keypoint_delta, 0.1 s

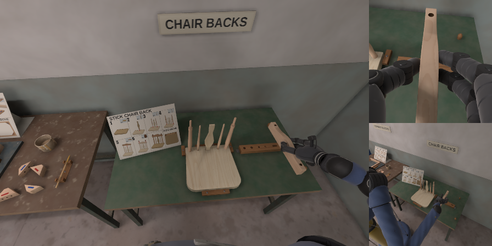R 525 712 482, -9 60 80, 99 -1 12, 18, tips 0 -23 176, 15 18 178, -15 17 178. Base. Camera 997, 0 75 66, 100 1 0

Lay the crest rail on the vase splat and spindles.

R488481528482499492452499496t500517494i500487495m500486494 B500500500
